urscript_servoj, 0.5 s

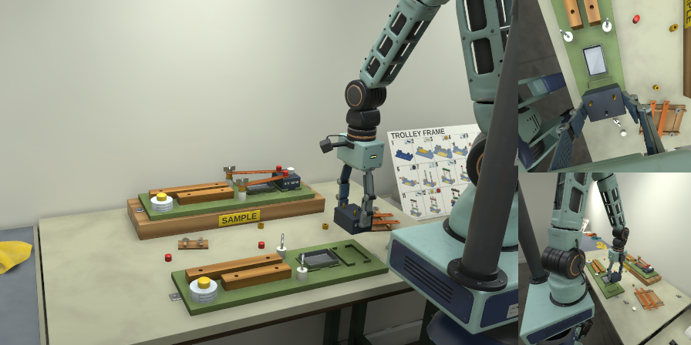R joints -39 12 -24 139 7 30 98, 325 84 131, 0 -2 -100, 100 4 0, 74. Torso joints 375. Base. Camera -573 757 627, 85 -40 -35, -41 -91 4
servoj([-0.6849, 0.2100, -0.4129, 2.4244, 0.1231, 0.5302, 1.7060])
rq_move(118)
set_torso([0.375])
set_base([0.000, 0.000, 0.0000])

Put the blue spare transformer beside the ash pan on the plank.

servoj([-0.5839, 0.3763, -0.3060, 2.4575, 0.2990, 0.3469, 1.5910])
rq_move(134)
